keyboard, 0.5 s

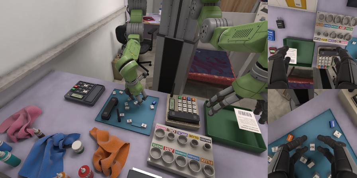R 9 537 506, 19 97 18, 68 1 -73, 27, tips 18 -21 147, 18 22 146, -18 21 146, -18 -21 146. L 324 362 270, 0 100 0, -98 0 22, 126, tips 18 74 147, 18 -74 147, -18 -74 147, -18 74 147. Base. Camera 579, -2 68 74, 100 3 0

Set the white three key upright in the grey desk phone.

R> f15 e1 x14 thumb 0 8 1 index 0 -7 0 middle 0 -8 0 ring 0 8 0
